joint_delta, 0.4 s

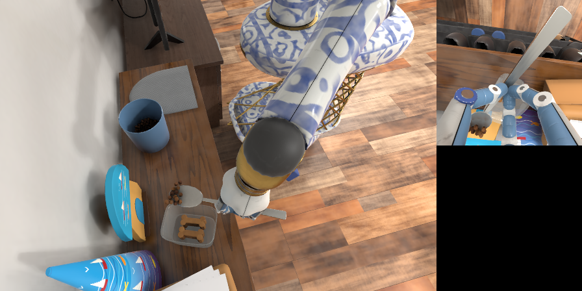R joints -82 66 -45 60 35 63 -22, 391 526 124, 17 -4 -99, 39 92 3, 0, tips 0 -12 145, 4 4 146, -6 4 146. Torso joints 377. Camera 441 669 633, -9 -50 -86, -97 24 -4

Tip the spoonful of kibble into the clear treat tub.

R513531521414493525496537t500526482i468479466m533481467
